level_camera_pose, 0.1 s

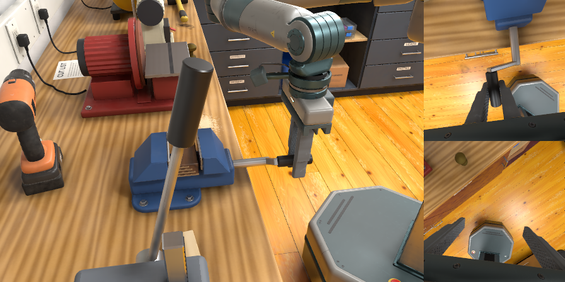R 147 301 1259, 0 100 0, 61 0 79, 128. L 155 470 555, 0 100 -1, -13 1 99, 22. Camera 1396, -1 59 81, 100 2 0
R537575565500600500561500579128 L539617389500600499487501599022

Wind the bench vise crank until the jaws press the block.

L537611402500600500487500599017
